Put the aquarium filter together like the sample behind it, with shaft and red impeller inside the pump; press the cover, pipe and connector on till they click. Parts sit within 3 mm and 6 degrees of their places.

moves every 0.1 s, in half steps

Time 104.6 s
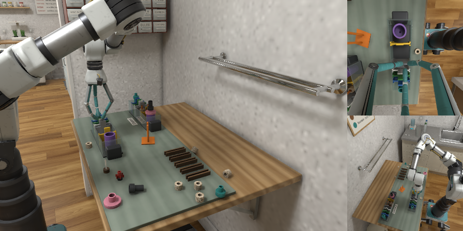C522 R421603501498600500400498506015t500486699i512507699m488507699e465496431

R544512359
R544512359
R544512359499500499500
R543512361e505522334
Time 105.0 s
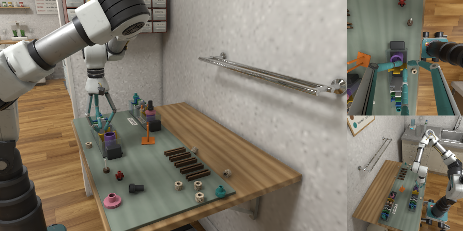C522 R429605478499600500400499506018t500484700i513507700m487507700e469497407

R541512362500500497500e493528326
R539512368e482536330
R535512381e477548338
R528518404e482566365
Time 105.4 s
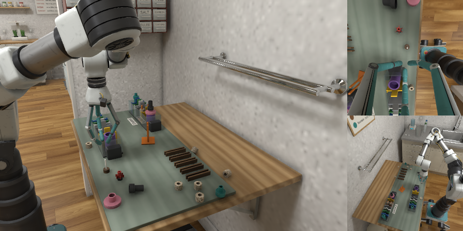C522 R436607456500600501400500506018t500484700i513507700m487507700e467503379

R519528434e490564407
R510532463e499552448
R503526484
R500516497
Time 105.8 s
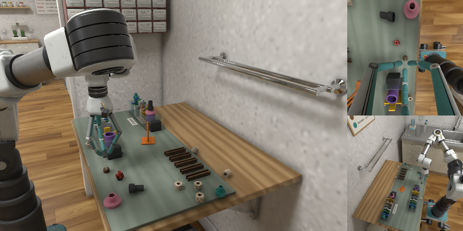C522 R439612447500600500400500506018t500484700i513507700m487507700e466511368

hold
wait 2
R497498500
hold
hold
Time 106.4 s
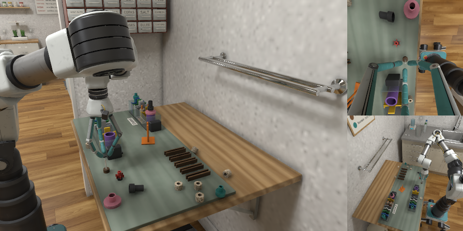C522 R439613447500600500400500506018t500484700i513507700m487507700e467512368

hold
R497502500
R497508500
R496520502
R496532502e510528498
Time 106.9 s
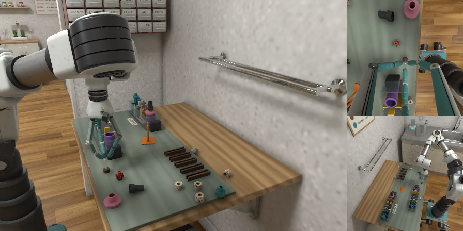C522 R439614447500600500400500506018t500484700i513507700m487507700e467512369

R496540502e514544496
R497540500t500504500i497498500m503499500e513546495
R497530500t500506500i495497500m505498500
R499518501t500506500
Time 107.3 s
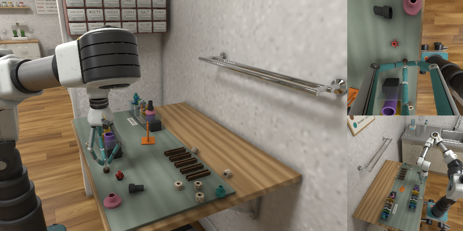C522 R439621447500600500400500506009t500489700i509505700m490506700e469518370

Rt500506500i495497500m505497500
Rt500506500i495497500m504497500
Rt500506500i495497500m504497500
Rt500503498i497498498m503498498
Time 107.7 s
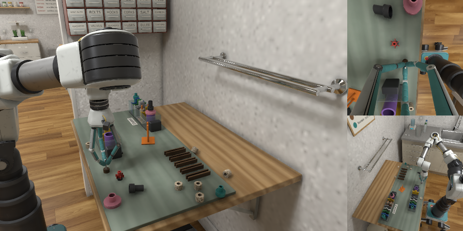C522 R439622447500600500400500506002t500494701i506504701m493504700e470519370

Rt500507497i492495496m509495496
Rt500507496i490495495m510494495
hold
hold
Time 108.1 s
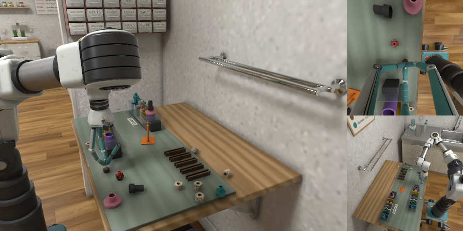C522 R439622447500600500400500506000t500495699i506503699m493504699e470519370

Rt500506498m509495496
hold
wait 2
R496494502
R496488502
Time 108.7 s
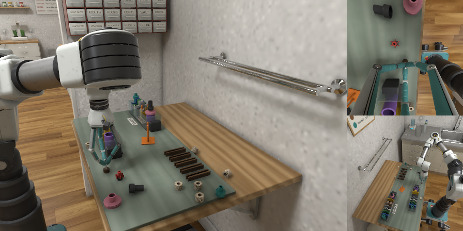C522 R439622447500600500400500506000t500495699i506503699m493504699e470519370

R496470502
R497454506
R495436523
R492428544
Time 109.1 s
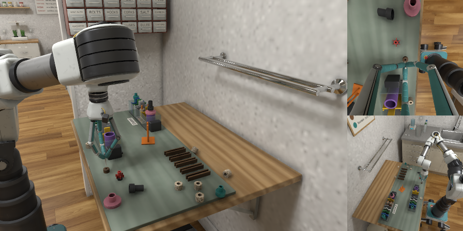C522 R439615449500600500400500506000t500495699i506503699m493504699e469516369

R489424574e509450565
R486426598e513444593
R483428611t500505498i490497496m510496496e511442607
R483430614e507450606
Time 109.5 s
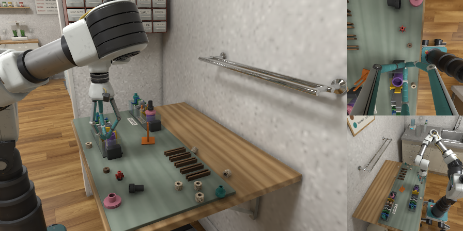C522 R437603464500600499400500506000t500495699i506503699m493504699e471507384

R484436610e502458596
R486446598
R487472583
R489500566
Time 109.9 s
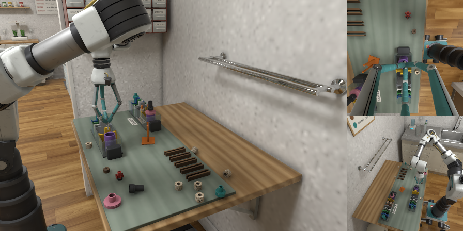C522 R436595479500600499400500506000t500495699i505504699m493505699e471500400

R492522541
R495532523
R498528509
R497520503
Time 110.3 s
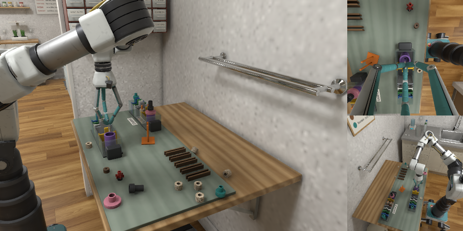C522 R435600483500600499400500506000t500495699i505504699m493505699e472502407

hold
hold
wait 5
R497500500
R499502501
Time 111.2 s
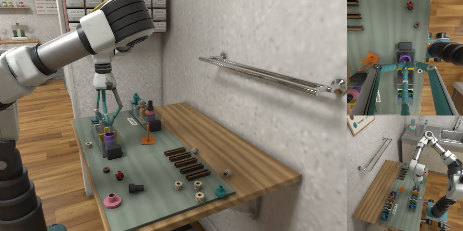C522 R435601483500600500400500506000t500495699i505504699m493505699e472503407

R499506501501500501500
R499510501500500503500
R499512499
R499514499500500503500
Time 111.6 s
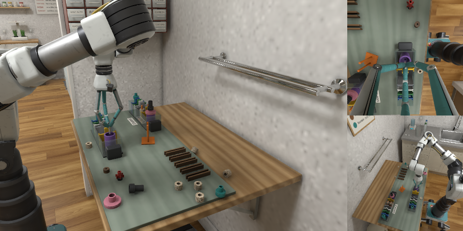C522 R435603483499600500400499506000t500495699i505504699m493505699e473504407

R500512500500500503500
R500512500
R499512501500500503500
R499514501500500503500
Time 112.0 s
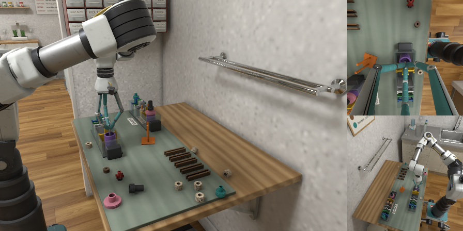C522 R435605483497600500400497506000t500495699i505504699m493505699e473506407

R499514501
R500514500
R497514500501500501500
R497514500
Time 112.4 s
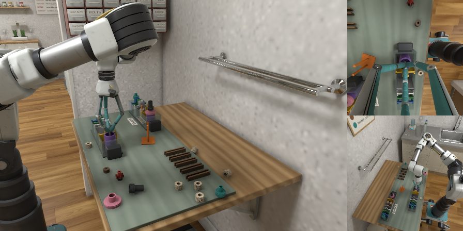C522 R436608483496600500400496506000t500495699i505504699m493505699e474508407

R497514500t500504499i490497496m511495496
R497514500
R497512500
R497508500
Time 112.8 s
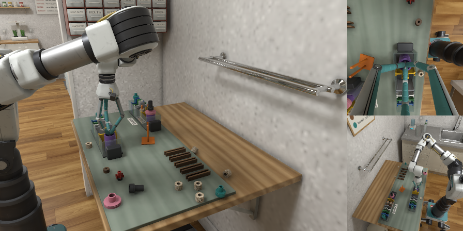C522 R435610483495600501400495506001t500494699i505504699m493504699e475510407

R499504501
hold
hold
hold
R496496502t500504499i492498497m508496497
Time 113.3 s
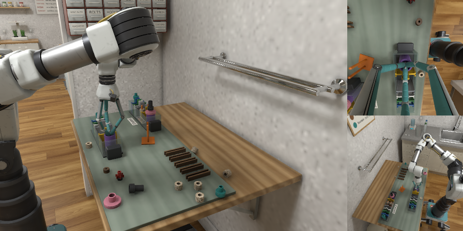C522 R436611483495600501400495506001t500494699i505504699m493504699e475510407

R496494502t500501500i497499499m503498499
Rt500499500i501500500m499500500
Rt500499500i501501500m499501500
Rt500498500i501501500m499501500
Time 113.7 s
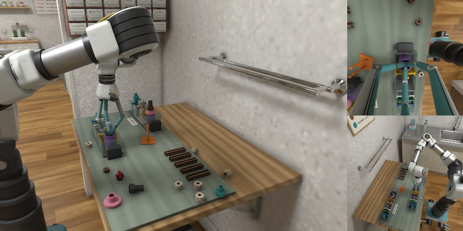C522 R435610483495600501400495506004t500493700i507504699m492505700e475510407

Rt500497500i502501500m498501500
Rt500494500i504502500m496502500
Ri504502500
Rm498501500
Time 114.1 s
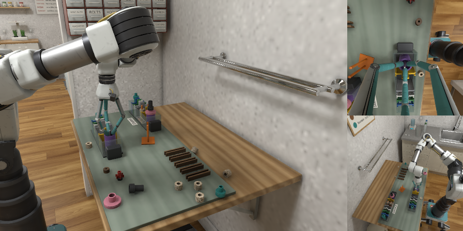C522 R435610483495600501400495506013t500487700i510506699m488507700e475510407

Ri502501500
Rt500499500
hold
hold
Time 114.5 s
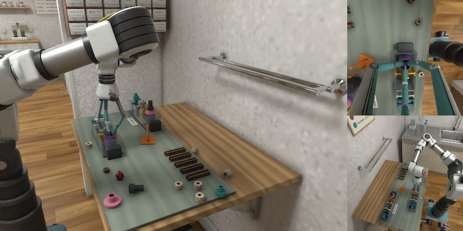C522 R435610483495600501400495506015t500487699i512507700m488507700e475510407

hold
R497494500
R497488500e496492496
R499470499
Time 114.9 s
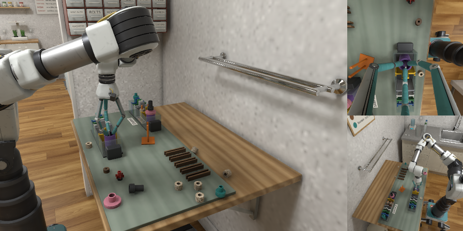C522 R435610483495600501400495506015t500486699i512507700m488507700e475509407

R500454494499498499500t500497500i502501500m498501500
R507448477500492500500t500492500i507504500m493504500
R516454452499486499500
R527478422501480499500
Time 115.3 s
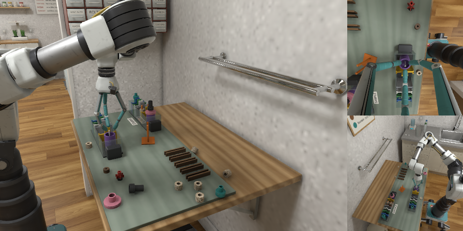C522 R437603480496600500400496503028t500479700i517510700m483510700e473506401

R538504399500474497500
R544526383501468496500e485542356
R548538373498466496500e476550348
R548540370498464496500e463554345
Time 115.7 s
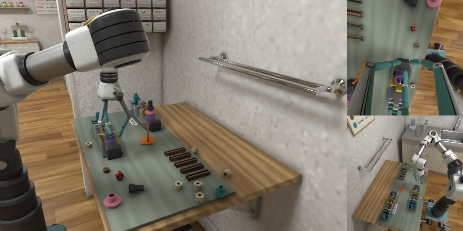C522 R444605462497600501401498486031t500478700i519511700m481511700e471512379

R546540372498464496500e451562345
R542538382498468496500e445564358
R536538395498472496500e442558377
R526540424498480496500
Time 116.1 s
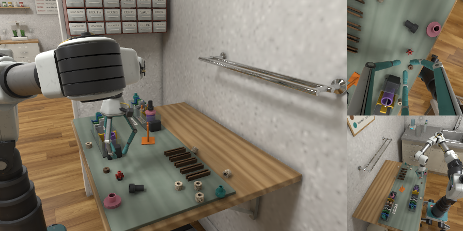C522 R452612442499600501405499468031t500478700i519511700m481511700e463521356

R515542454499486499500
R506534478
R503522494
R499510499
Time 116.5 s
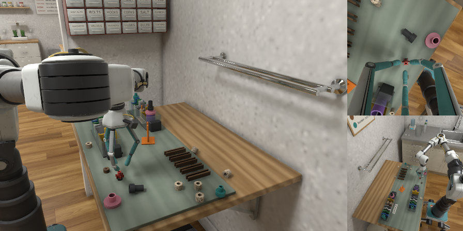C522 R454618436499600500407500463031t500478700i519511700m481511700e460526350

hold
hold
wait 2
R496500502
R496506502500498500500
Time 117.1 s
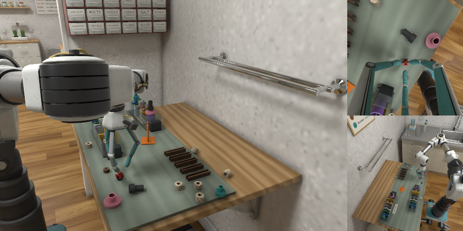C522 R454619436500600500407500463031t500478700i519511700m481511700e460526350

R494520500500494500500
R492532500500492500500
R493540499
R494540500t500503500i498498500m503498500
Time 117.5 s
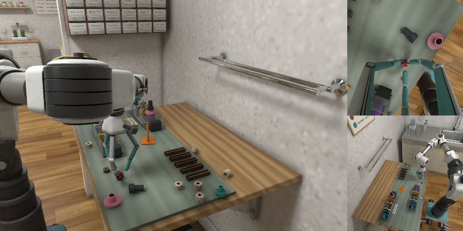C522 R454623436499600500409499460031t500478700i519511700m481511700e461528351

R496530502t500505500i496497500m505497500
R499518501t500505500i496497500
Rt500505500i495498500m505497500
Rt500505500i495498500m505497500
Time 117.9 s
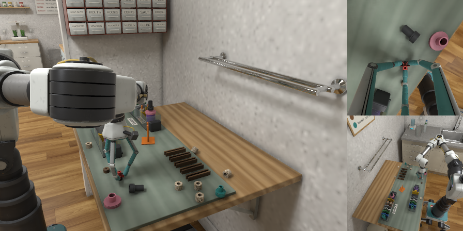C522 R454628436499600500409499459019t500484699i515508700m486508700e462529352

Rt500505500i495498500m505497500
Rt500505500i496497500m505497500
Rt500505500i495497500m501499500
Rt500502499i497498499m504498498
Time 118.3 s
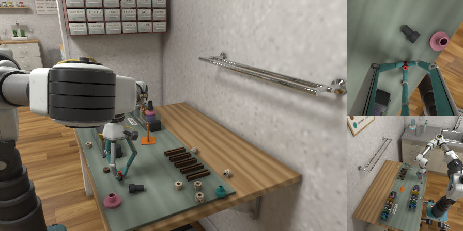C522 R454628436499600500409500459012t500489700i511507700m489507701e462529352

Rt500506497i492495496m509494496
Rt500510496i488492494m515491494
R496496502t500512496i486492494m515491494
R496494502t500511496
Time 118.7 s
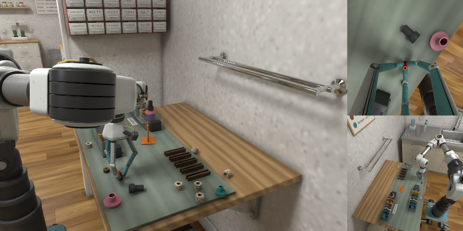C522 R454628436499600500409500459009t500490699i510506699m491506700e462529352

R496482504t500507498i491495497m510494496
R495466509
R487450526500506497500e505472515
R477442552499514499500i490495496e525458547
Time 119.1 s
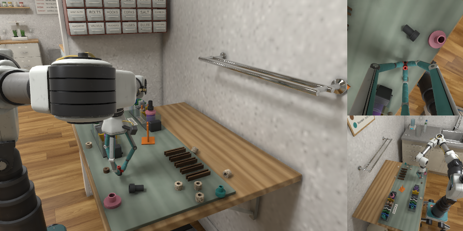C522 R453622438500600500408500461009t500489699i510506699m491506700e462527352

R467440578499520499500e539446582
R459440598500526500500
R454440610500528500500
R452440616500530500500
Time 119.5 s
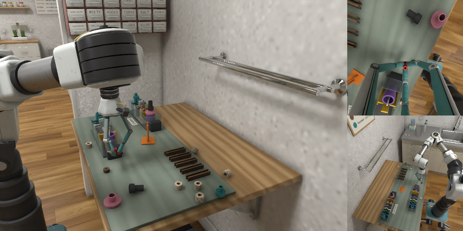C522 R447613453501600500403500474009t500489699i510506699m491506700e469518369

R450440617501532501500e526444629
R449440619501532501500
R452442616501532501500i490496496m509493496
R453446608501530501500
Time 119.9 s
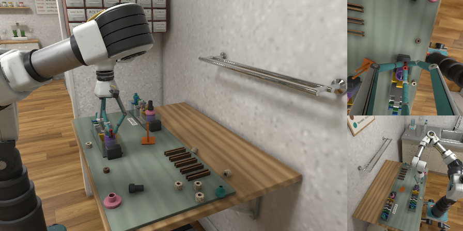C522 R439603472500600499400500492009t500489699i509506699m490506700e473508392

R461454597500526500500
R466462582501522499500
R473480562501516499500
R479502541503510500500e496494540
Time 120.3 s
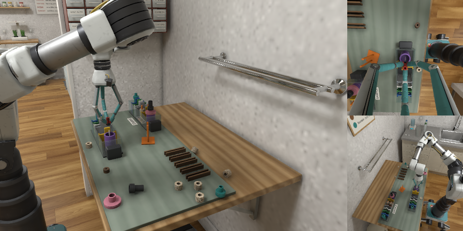C522 R434598485500600499400501504009t500489699i509506699m490505700e472503408

R488516522501506501500
R493516510
R497510503
Ri492495497m510494496
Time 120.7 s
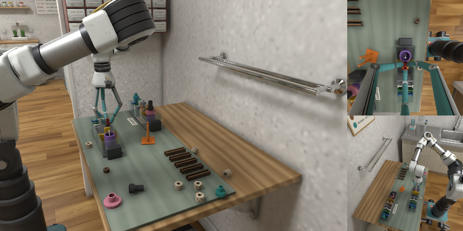C522 R433601487500600500400500506009t500489699i509506699m490505700e472503412

hold
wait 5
R497500500
R498500496
R501502493
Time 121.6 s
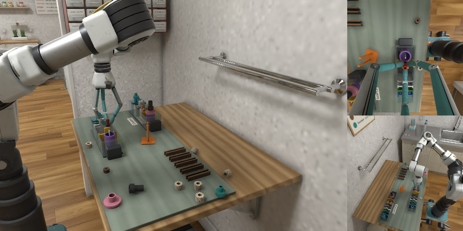C522 R433601487500600500400500506009t500489699i509506699m490506700e472503411

R502502489
R502502489501500501500
R502502489
R504502487
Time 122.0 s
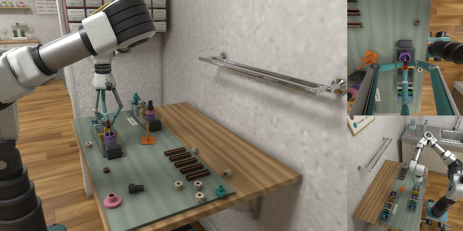C522 R434602485499600501400499506009t500489699i509506699m490506700e473504409

R502504489
R501508493499500501500
R501510496
R500512497
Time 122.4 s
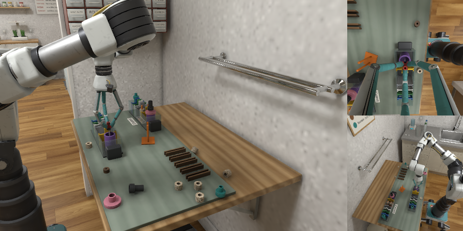C522 R435603483498600500400498506009t500489699i509506699m490506700e473505407

R499512499
hold
R497506500t500508497i490495496m511492495
R499498501t500510497i488494496m513492495
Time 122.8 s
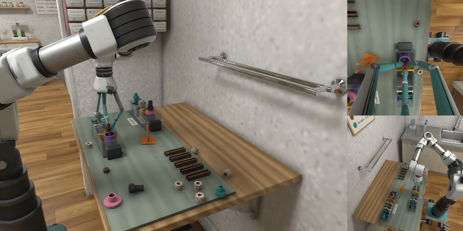C522 R435604483498600500400498506009t500489699i509506699m491505699e473506407

hold
Rt500509497i489494496
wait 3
Rt500507498i491495497m510493496
R496502502
R496504502
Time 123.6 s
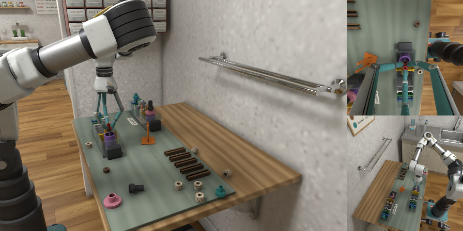C522 R435604483498600500400498506009t500490699i509506699m490506699e473506407

R496510502t500507497
R497514500t500508497i490495496m511492495
R497518500t500510496i488493495m513491494
R497520500i487493495m514491494
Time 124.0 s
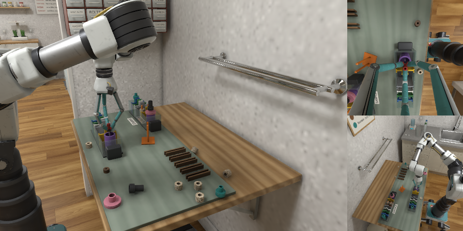C522 R435605483498600500400498506008t500490699i509506699m490505699e474507407

R497522500500500500500i488493496
R499524499
R499528499i488492495
R499530499
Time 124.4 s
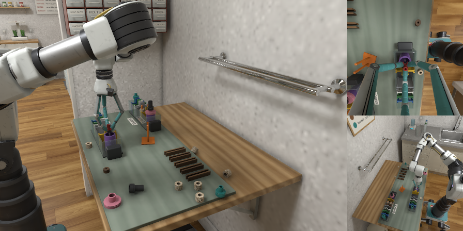C522 R435607484498600501400498506008t500490698i509506698m490505699e474507407

R499530499
R497530500
R497530500
R497528500
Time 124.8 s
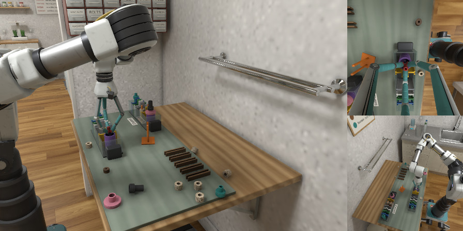C522 R435609484498600501400498506007t500490698i508505698m491506699e474509408

R497524500
R499520499
hold
hold
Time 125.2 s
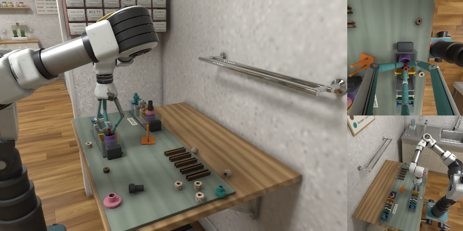C522 R435610484498600501400498506007t500490698i508505698m491506699e475510408

hold
R499502499t500505499i494496498m507496498
R499492499t500499500i500500501m500500501
R497490500i501500500m499500500
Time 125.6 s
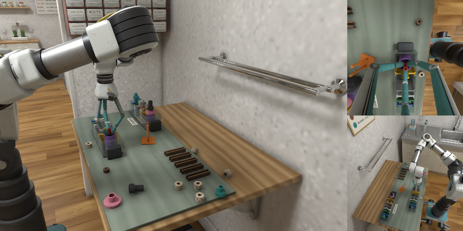C522 R435610483498600501400498506010t500489698i510506699m490506699e475510408

R497490500t500499500i501501500m499501500
R496490502t500498500i501501499m499501499
R496488502t500501499i499500499m501500499
R496486502500498500500t500495500i504502500m495503500
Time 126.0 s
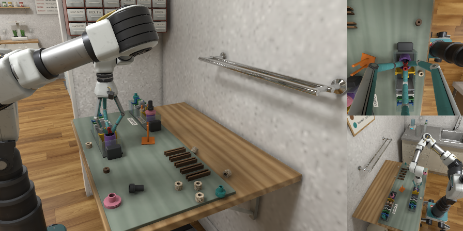C522 R435609483498600500400498506012t500488698i511507698m489507699e474509408

R496484502500494500500t500492501i507503501m493504501
R497486500500486500500t500490502i508504501m492504501
R497490500501478499500t500495501i505502501m496501500
R497496500500468497500t500499500i501501500m499500500
